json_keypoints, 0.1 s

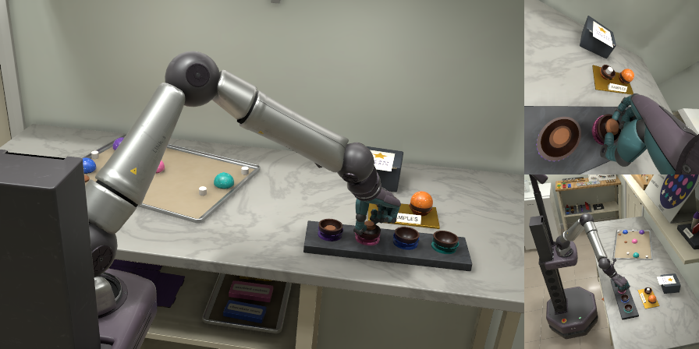R 430 -501 44, 0 0 -100, 82 -58 0, 14, tips 17 26 106, 17 66 108, 6 44 68, -10 41 61, -21 40 55. Base. Camera -783 -416 763, 89 12 -45, 15 -99 4
{"arm": {"points": [430.6, -501.2, 164.4, 416.7, -491.1, 44.5, 444.3, -510.6, 44.4], "thumb": [17.4, 26.1, 106.2], "index": [17.4, 66.1, 107.5], "middle": [6.4, 43.7, 68.4], "ring": [-10.2, 41.0, 60.8], "little": [-21.3, 40.2, 55.3]}, "base": [0.0, 0.0, 0.000]}

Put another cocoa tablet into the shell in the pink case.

{"arm": {"points": [430.2, -500.9, 165.1, 417.0, -491.4, 45.1, 443.0, -509.8, 45.0], "thumb": [17.2, 27.1, 105.6], "index": [17.4, 65.1, 107.5], "middle": [6.4, 43.7, 68.6], "ring": [-10.0, 40.9, 60.9], "little": [-20.9, 40.1, 55.3]}}
